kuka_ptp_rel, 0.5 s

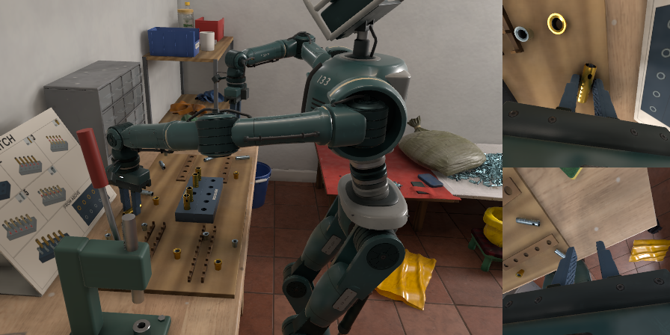R joints 123 75 -124 120 -84 84 57, 373 -340 132, 0 0 -100, -26 -97 0, 32. L joints 87 14 -106 48 -81 76 -79, 609 139 25, -1 0 -100, 92 -38 0, 23. Torso joints 429. Base. Camera 252 1066 598, 4 -90 -42, -100 -5 3

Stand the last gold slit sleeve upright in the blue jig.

L: PTP_REL {A1 0.75, A2 0.30, A3 0.07, A4 0.68, A5 0.22, A6 0.54, A7 3.46}
L: GRIP(0.0)
